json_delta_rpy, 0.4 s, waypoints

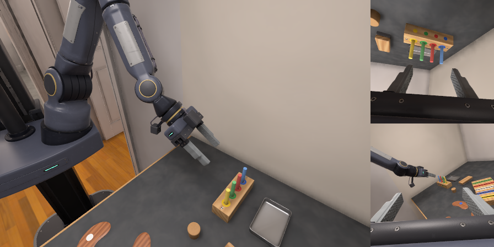R 404 -47 262, 30 95 -7, 90 -31 -30, 110. L 503 432 141, 68 34 -65, -45 89 0, 70. Camera 764 167 483, -67 48 -56, 60 80 -3

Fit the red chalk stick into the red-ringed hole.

{"done": true}
